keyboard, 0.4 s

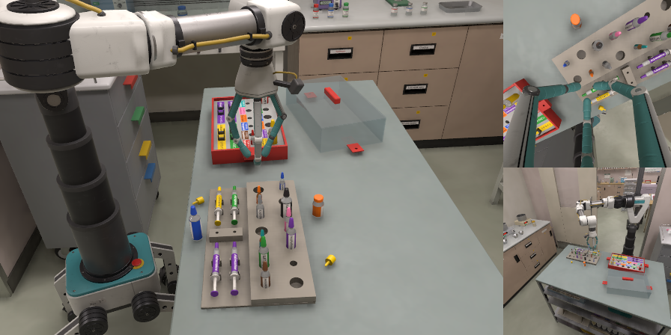R -9 493 762, -3 100 -1, -84 -3 -54, 27, tips 0 -20 199, 17 10 199, -17 10 199. Base. Camera 629, -2 57 82, 100 4 0

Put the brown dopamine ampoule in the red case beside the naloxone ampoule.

> d4 s94 l1 x1
